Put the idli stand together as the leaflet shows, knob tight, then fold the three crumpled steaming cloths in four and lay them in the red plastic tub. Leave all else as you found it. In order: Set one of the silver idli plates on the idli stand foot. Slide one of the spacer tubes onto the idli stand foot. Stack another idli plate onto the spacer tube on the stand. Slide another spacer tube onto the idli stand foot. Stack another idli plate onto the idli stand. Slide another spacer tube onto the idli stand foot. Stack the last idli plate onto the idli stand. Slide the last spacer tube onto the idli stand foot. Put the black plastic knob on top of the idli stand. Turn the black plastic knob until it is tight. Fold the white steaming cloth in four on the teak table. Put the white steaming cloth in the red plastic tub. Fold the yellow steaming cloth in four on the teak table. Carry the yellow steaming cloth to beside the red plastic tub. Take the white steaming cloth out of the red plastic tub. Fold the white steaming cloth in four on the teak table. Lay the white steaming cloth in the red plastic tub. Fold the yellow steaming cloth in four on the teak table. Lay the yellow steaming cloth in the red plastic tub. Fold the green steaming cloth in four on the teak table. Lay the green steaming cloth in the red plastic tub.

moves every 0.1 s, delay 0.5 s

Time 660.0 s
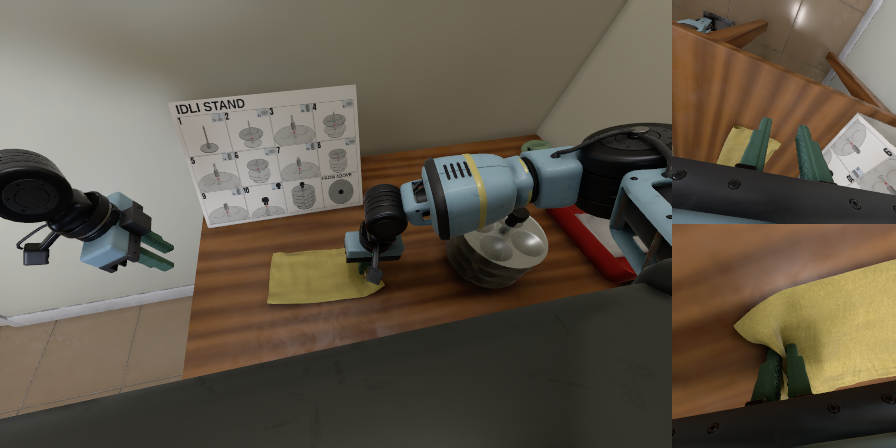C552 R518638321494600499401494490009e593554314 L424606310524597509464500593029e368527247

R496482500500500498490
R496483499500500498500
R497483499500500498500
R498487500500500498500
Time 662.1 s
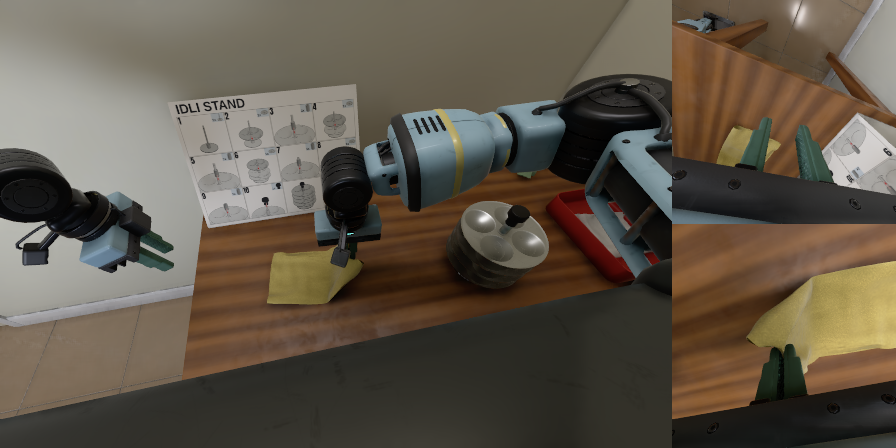C552 R506617319509600501401509490003e574542319 L424606310524597509464500593029e368527247

R477503499501501496500e467500496
R477507499501501496500e468504494
R478512498501501496500
R479514498501501496500
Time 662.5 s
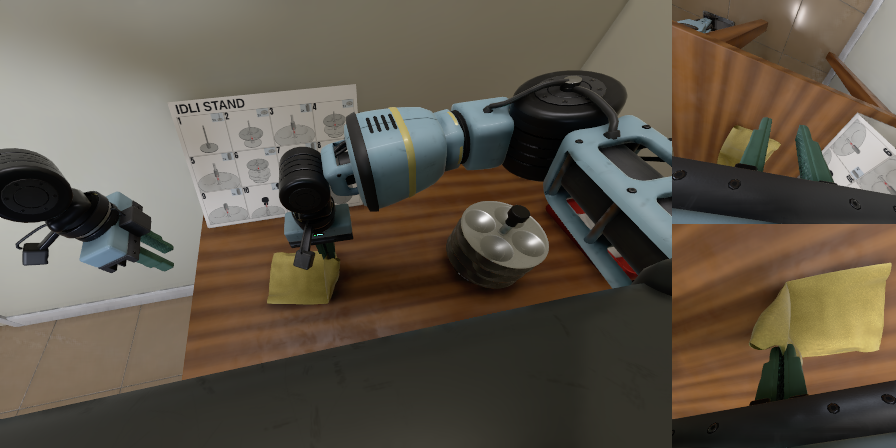C552 R495617318516599502402517491003e559543320 L424606310524597509464500593029e368527247

R481517498500501496500
R483518499501500496500
R484519499501500497500
R486518499501500498500
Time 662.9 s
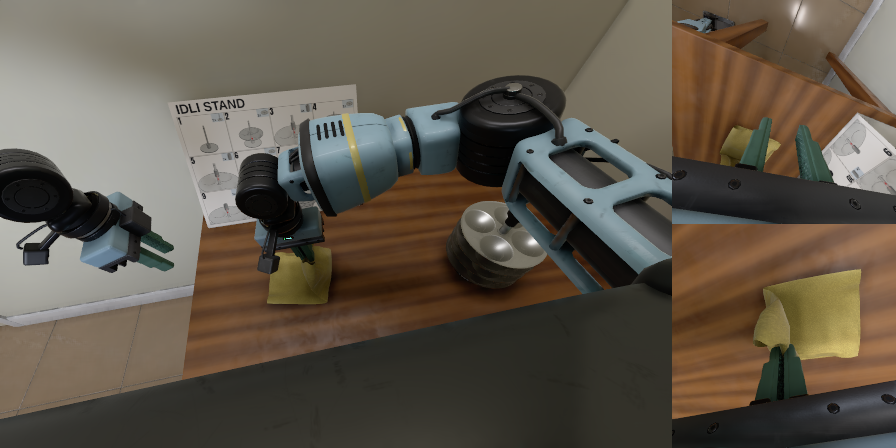C552 R484619317523597502403523493003e545545317 L424606310524597509464500593029e368527247

R490516500501500498500
R493513500
R495510500
R497506500500500500500
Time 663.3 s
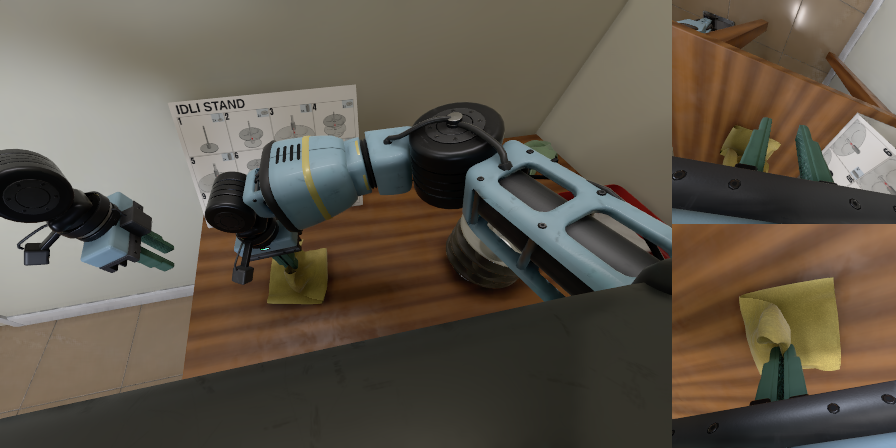C552 R476627316530595503405530494003e533551312 L424606310524597509464500593029e368527247

hold
hold
hold
R499500497500500500510
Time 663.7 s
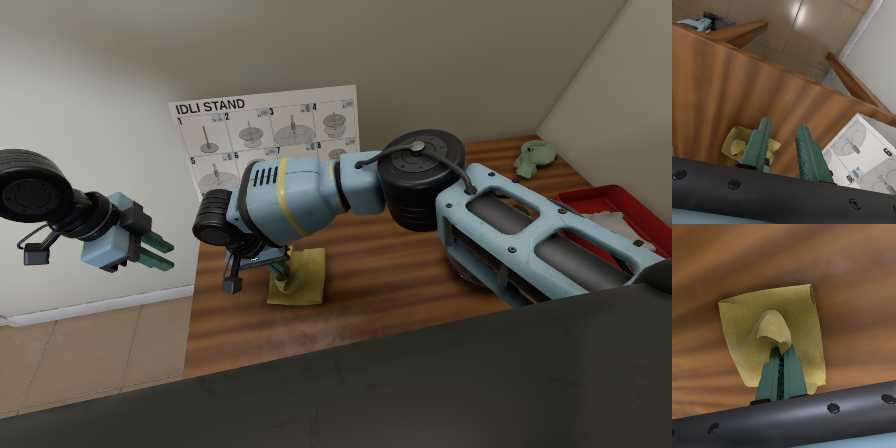C552 R472633316532595504405532494003e527555309 L424606310524597509464500593029e368527247

R497501495499500501500
R496501495499500502500
R496501497499500504507
R496501498499500505500
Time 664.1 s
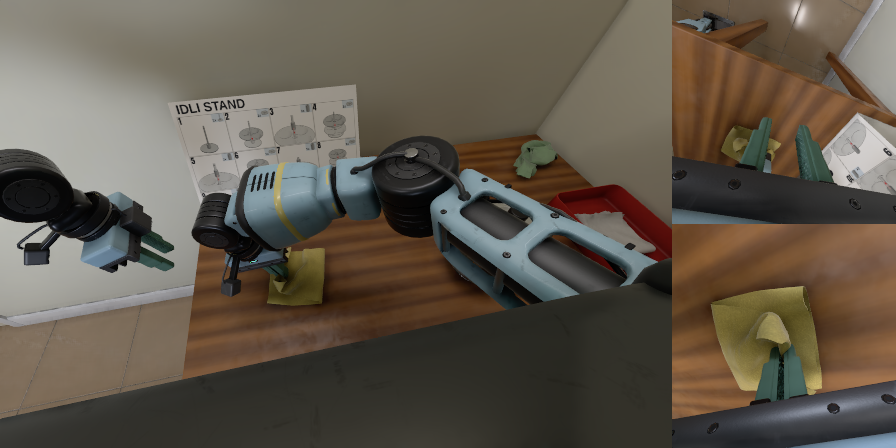C552 R471634316532595504405532494003e527556309 L424606310524597509464500593029e368527247

R497501498499500505500
R496500498499500505500e504497503
R496500498500500504503
R495500498500500505500
